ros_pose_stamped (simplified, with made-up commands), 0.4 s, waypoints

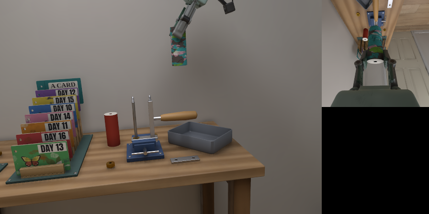R 712 510 325, 0 52 -85, -100 0 0, 38. Camera 10 642 299, 97 -11 -24, -12 -99 -6
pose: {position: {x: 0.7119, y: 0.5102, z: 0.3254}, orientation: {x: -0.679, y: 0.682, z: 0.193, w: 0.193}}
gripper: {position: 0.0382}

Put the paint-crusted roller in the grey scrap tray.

pose: {position: {x: 0.7155, y: 0.4382, z: 0.2675}, orientation: {x: -0.746, y: 0.603, z: 0.219, w: 0.177}}
gripper: {position: 0.0291}
